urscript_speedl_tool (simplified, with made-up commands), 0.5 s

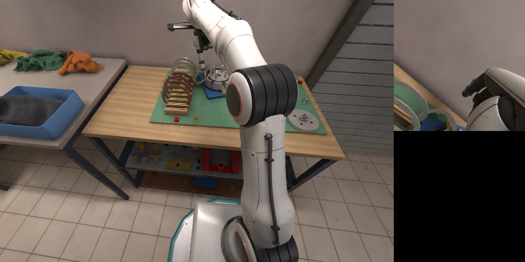R 36 387 789, 15 98 12, 10 -13 99, 99, tips 21 -16 175, 21 148 176, 9 62 105, -14 57 94, -30 56 85. Base. Head 5 52. Camera 1313, 0 78 62, 100 0 0

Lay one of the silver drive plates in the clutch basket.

speedl(in_tool([0.031, -0.009, 0.067, 0.00, -0.02, 0.01]), a=5)
rq_move(69)
set_thumb([0.000, 0.000, 0.000])
set_index([0.000, 0.000, 0.000])
set_middle([0.000, 0.000, 0.000])
set_ring([0.000, 0.000, 0.000])
set_little([0.000, 0.000, 0.000])
set_base([0.000, 0.000, 0.000])
set_head([0.00, 0.00])
